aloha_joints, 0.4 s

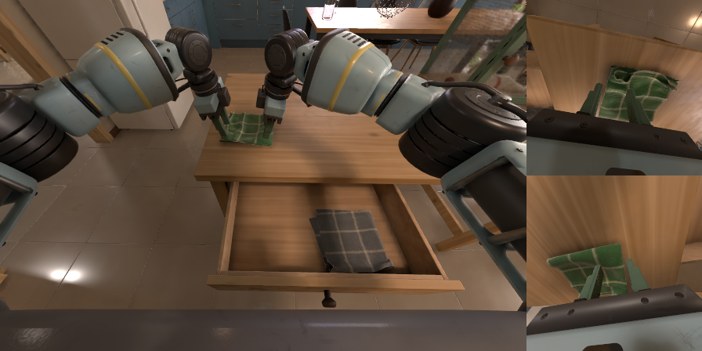R joints 124 7 -83 58 87 -83 -37, 660 -11 863, 13 17 -98, -99 6 -12, 41. L joints 124 20 -83 63 90 -85 -51, 670 118 863, 10 -17 -98, 99 -6 12, 42. Torso joints 299. Base. Head 0 52. Camera 222 0 1192, 62 0 -79, 0 -100 0
[2.157, 0.355, -1.442, 1.107, 1.563, -1.489, -0.894, 0.38, 2.161, 0.125, -1.446, 1.009, 1.514, -1.456, -0.641, 0.38, 0.299, 0.000, 0.000, 0.000, 0.001, 0.907]

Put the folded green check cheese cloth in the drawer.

[2.124, 0.312, -1.447, 1.031, 1.558, -1.484, -0.955, 0.38, 2.128, 0.115, -1.449, 0.971, 1.507, -1.447, -0.642, 0.38, 0.299, 0.000, 0.000, 0.000, 0.001, 0.907]
